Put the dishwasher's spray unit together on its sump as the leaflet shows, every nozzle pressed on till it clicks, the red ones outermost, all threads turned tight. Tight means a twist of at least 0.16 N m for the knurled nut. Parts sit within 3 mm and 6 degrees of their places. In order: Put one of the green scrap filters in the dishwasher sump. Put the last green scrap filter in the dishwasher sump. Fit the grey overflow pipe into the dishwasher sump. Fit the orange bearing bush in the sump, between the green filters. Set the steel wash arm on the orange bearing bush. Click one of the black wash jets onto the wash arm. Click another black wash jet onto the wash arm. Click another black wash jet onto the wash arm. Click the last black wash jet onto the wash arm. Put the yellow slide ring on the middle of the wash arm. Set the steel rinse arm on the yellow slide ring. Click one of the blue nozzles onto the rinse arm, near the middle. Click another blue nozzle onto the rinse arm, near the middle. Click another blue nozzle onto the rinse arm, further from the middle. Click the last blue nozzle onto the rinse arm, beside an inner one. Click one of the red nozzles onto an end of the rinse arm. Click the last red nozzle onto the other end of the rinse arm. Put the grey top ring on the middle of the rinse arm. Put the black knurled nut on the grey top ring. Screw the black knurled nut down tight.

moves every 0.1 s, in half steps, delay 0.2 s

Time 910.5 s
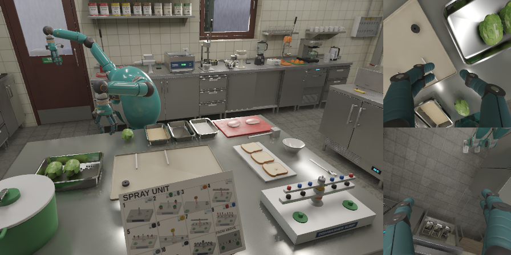C526 R228592745501600501566500425126t500425646i512574647m488574647e287558783 L388643537501600492406503534048t500533645i512468647m488468647e434604598

hold
hold
hold
hold
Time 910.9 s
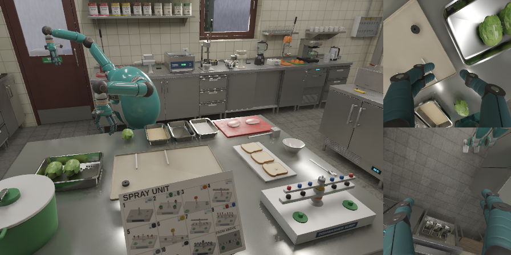C526 R227592744501600501567500425126t500425646i512574647m488574647e286558782 L388643537501600492406503533048t500533645i512468647m488468647e433604597

hold
hold
hold
L513494483496498500500t500499500i500502500m500501500
L526494464492496500500t500495499i500504499m500504499
